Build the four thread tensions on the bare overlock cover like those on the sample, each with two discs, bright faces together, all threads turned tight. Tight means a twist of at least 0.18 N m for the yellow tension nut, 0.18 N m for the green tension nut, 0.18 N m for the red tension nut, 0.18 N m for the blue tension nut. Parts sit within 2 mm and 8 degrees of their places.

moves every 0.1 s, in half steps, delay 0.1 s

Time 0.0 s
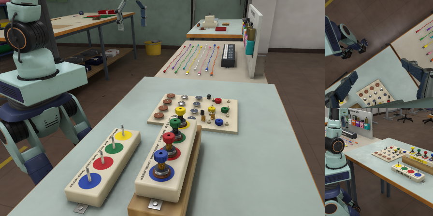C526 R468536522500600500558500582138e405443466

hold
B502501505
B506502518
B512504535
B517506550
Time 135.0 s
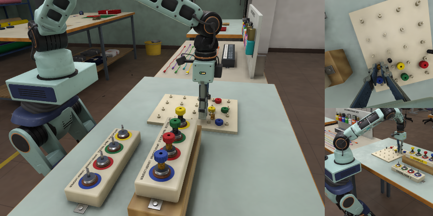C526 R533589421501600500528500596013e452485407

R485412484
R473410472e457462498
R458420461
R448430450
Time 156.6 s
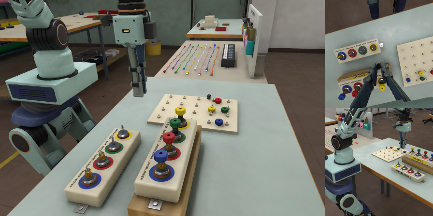C526 R483556390501600500525500597013e403458410

R427544442e455512486
R438558450e465520476
R457566465e481522475
R476562480e496520476
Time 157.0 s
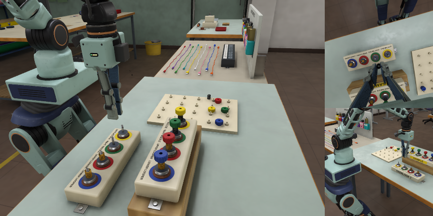C526 R469566379500600500525499597013e393460407

R491548494e503516481
R498532498
R500516500
R500504500
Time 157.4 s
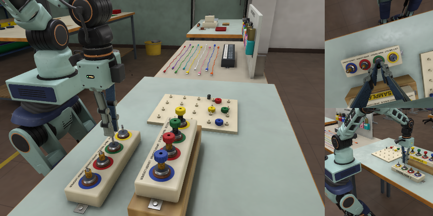C526 R467576377500600500525500597013e393464403

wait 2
R500500500
R500502500
R500506500
R500510500
R500512500
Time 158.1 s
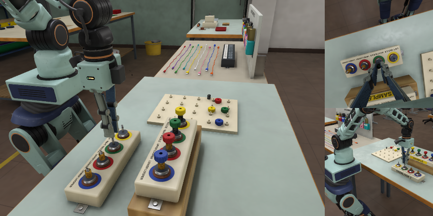C526 R467576377500600500525500597013e393465403

R500510500
R500510500
R500510500
R500512500
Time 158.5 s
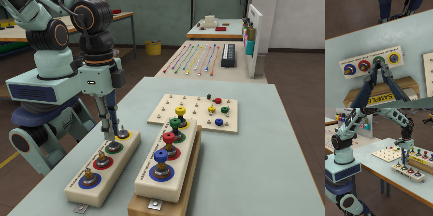C526 R466579377500600500525500597013e394465402

R500512500
R500510500
R500508500
R500508500
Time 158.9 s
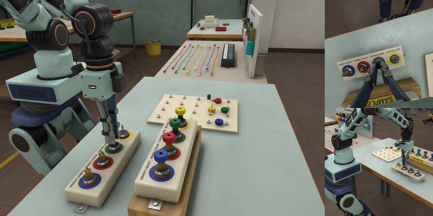C526 R466581377500600500525500597013e394466401

R500508500
hold
R500502500
hold
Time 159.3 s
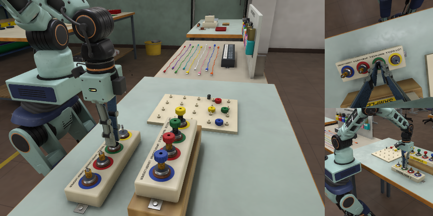C526 R466583377500600500525500597013e395467400

hold
hold
R500500500500500500508
hold
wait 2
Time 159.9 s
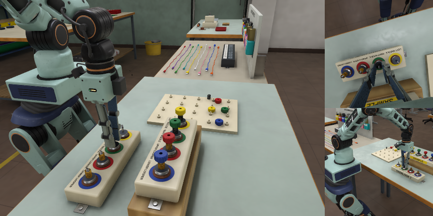C526 R466583377500600500525500597021e395467400

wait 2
R500484500
R502466502
R510450512500502500500e495482519
R523446526
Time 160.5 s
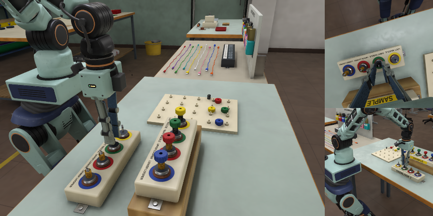C526 R467579377500600500525500597021e394465402

R545454549500504500500
R565466570500506500500
R573478578500506500500e551490515
R573486580500506500500e554496509
